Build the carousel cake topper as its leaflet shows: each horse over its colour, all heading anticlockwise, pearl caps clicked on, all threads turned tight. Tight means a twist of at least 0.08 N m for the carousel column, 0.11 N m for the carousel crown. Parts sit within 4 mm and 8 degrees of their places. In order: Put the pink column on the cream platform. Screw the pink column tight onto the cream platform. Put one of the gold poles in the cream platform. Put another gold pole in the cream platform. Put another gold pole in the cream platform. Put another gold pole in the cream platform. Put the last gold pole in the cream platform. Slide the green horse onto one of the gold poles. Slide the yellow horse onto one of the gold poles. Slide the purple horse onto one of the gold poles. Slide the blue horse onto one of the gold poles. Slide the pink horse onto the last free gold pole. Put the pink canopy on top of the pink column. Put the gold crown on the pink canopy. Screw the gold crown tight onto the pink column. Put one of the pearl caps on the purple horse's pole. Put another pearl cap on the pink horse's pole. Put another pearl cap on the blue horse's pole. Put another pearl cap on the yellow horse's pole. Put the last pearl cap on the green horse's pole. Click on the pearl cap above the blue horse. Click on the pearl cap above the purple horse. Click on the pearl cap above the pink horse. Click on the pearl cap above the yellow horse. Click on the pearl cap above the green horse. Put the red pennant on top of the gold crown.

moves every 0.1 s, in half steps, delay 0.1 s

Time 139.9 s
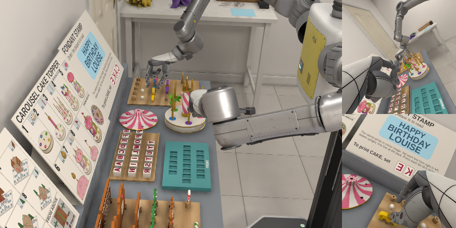C531 R492696637477595481403478505012t515531634i516571636m507547580r489543571e565592695 L528656503492594533521534408000t527415602i531381631m505456570r490459563e607591425

R504536502e495552509
R504532502500500500500e498540508
R503522504e499534506
Re497518501
R502500501
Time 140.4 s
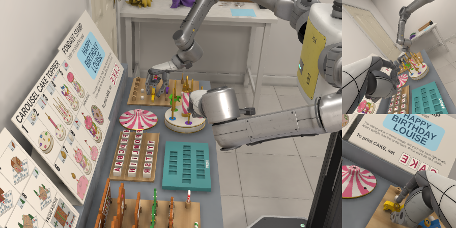C531 R492706637478595480403478504012t515531634i516571636m507547580r489543571e565604698 L528656503492594533521534408000t527415602i531381631m505456570r490459563e607591425

hold
hold
hold
Rt500501500i500496500
R500498500t501505500i501493500
hold
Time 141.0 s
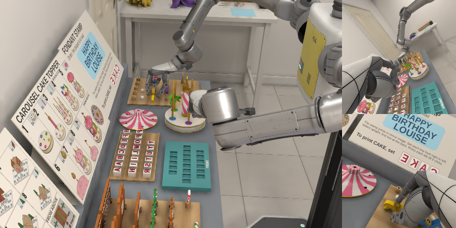C531 R492706637477595480403478505010t515532634i516569636m507547580r489543571e565604698 L528656503492594533521534408000t527415602i531381631m505456570r490459563e607591425

Rt501504500i501493499
hold
Rt500504499i501494498m500500499r500500499
Rt501506498i501494498m500500497r500500497
Rt501507498i501493498m500500496
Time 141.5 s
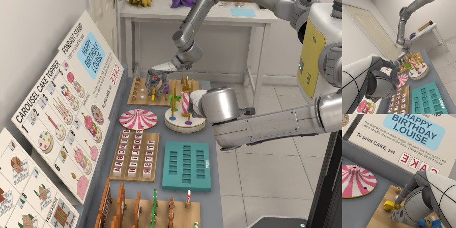C531 R492706637477595480403478505004t516535634i517564636m507547580r489543571e565604698 L528656503492594533521534408000t527415602i531381631m505456570r490459563e607591425

Rt501506498r500500497
R502494501m500500497r500500497
R502472501t500506499m500500497r500500497
R502450501500504500500
R505438498500518500500m500500497r500501498
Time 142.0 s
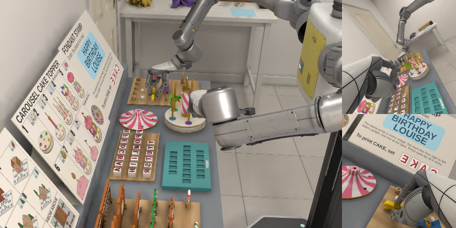C531 R491702637477595480403478505004t516535634i517563636m507547574r490543566e566600698 L528656503493594533521534408000t527415602i531381631m505456570r490459563e607591425

R513442493500538500500
R517454488500566500500e464488457
R520468483499588497500e435500424
R520476479499600497500
R520478479502604496500
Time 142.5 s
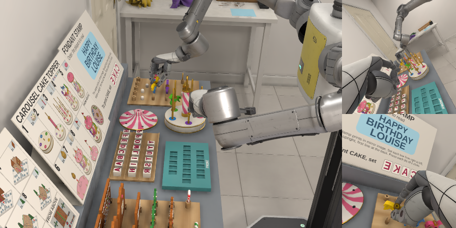C531 R494691635471595492417479552004t516535635i517563636m507547572r489544564e557597687 L528656503492594533521534408000t527415602i531381631m505456570r490459563e607591425

R522478480502606496500
R524476479502606496500e437528394
R527476478502604496500e446502385
R525474477501604498500e457472377
R523472476501604498500e469462381
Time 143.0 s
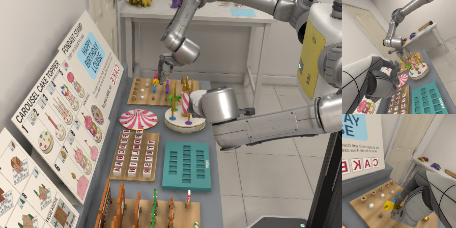C531 R500685631478596517491481598004t516535635i517562636m507547572r489544564e544598661 L528656503492594533521534408000t527415602i531381631m505456570r490459563e607591425

R523470478498604499500e480462393
R522470480498606499500e487482419
R522470482497606501500e491500448
R523472480497604501500i501495499r500501499e491520478
R522472482497604501500e494534508
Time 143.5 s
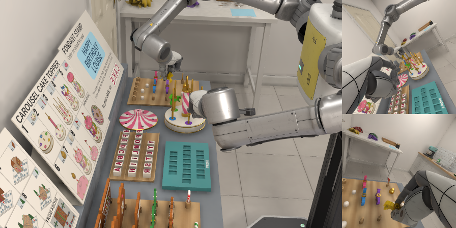C531 R507678625499596527572482567004t516535635i517563636m507547572r489544564e541594644 L528656503492594533521534408000t527415602i531381631m505456570r490459563e607591425

R524474483497604501500e497538532
R526476484497604501500e505530552
R525476486497604501500
R527476487497606501500
R527476487497606501500
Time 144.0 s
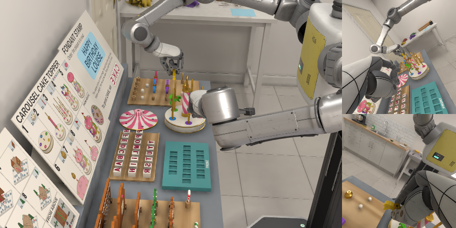C531 R513671620519597517597484485004t516535635i517563636m507547572r489545563e543598659 L528656503492594533521534408000t527415602i531381631m505456570r490459563e607591425

R527476487497606501500
R529476488497606501500
R529476488497606501500
R530476486497606501500
R530476486497606501500
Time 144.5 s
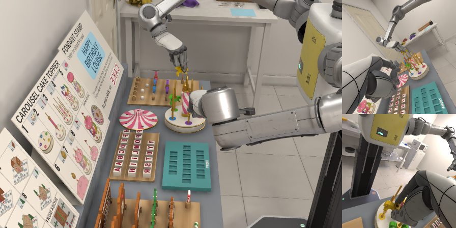C531 R519666616524597499555486418004t516535634i517563636m507547572r489545563e555594682 L528656503493594533521534408000t527415602i531381631m505456570r490459563e607591425

R532474485499606502500
R535474484499602502500
R537472481496584503500
R534474481496562503500
R522482489497534501500
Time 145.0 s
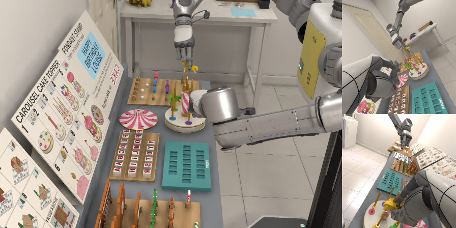C531 R527659610513597481468486406004t516535634i517563636m507547572r489545563e580582704 L528656503492594533521534408000t527415602i531381631m505456570r490459563e607591425

R509492496
hold
hold
R502524501501500498500
R504546502502502496500
